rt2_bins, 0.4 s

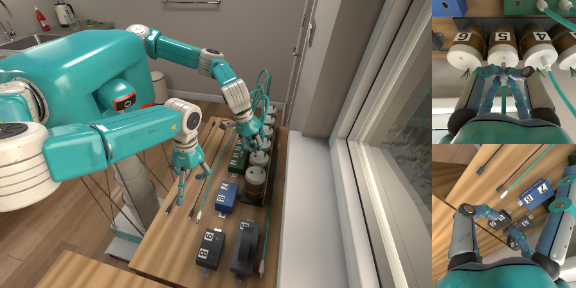R 427 -176 194, -1 1 -100, 100 5 -1, 26, tips 0 -20 111, 96 0 109, 0 20 111, -92 0 112. L 586 34 166, 37 2 -93, -66 71 -24, 7, tips 0 10 122, 11 0 122, 0 -11 123, -10 0 122. Base. Camera 628 -539 672, -24 72 -66, 96 29 -4

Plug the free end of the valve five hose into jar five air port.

0 128 128 128 128 128 128 202 128 128 128 128 128 128 128 128 128 128 128 128 128 128 119 127 121 128 255 128 128 128 128 128 128 128 128 128 128 128 128 128 128 128
